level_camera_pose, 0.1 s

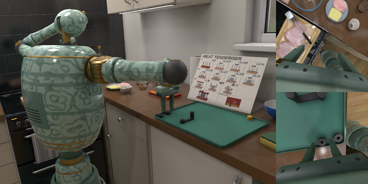R 125 409 1110, -1 100 0, -80 0 -60, 44. L -435 162 1537, 18 96 23, 78 0 -62, 110. Base. Camera 446, -2 27 96, 100 6 0
R531602528499600500420500440044 L391541634518596523578500438110 B500500500

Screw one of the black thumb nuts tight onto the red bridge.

R531605528
